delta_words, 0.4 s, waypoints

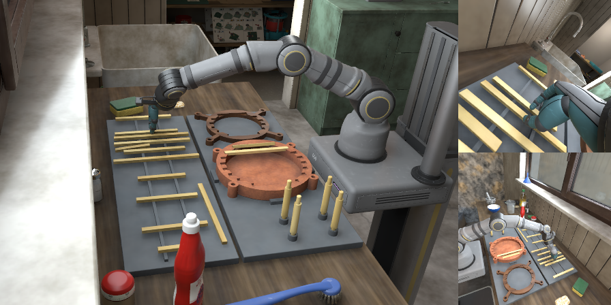R -178 721 1332, -15 99 -4, -25 0 97, 7, tips 13 26 104, 13 53 105, 5 37 62. Base. Camera 779, 3 51 86, 100 -6 0

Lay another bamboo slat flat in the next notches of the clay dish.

R right 2 down 20 tipaway 0 open 1t500500500i500501501m500499499 B500500500
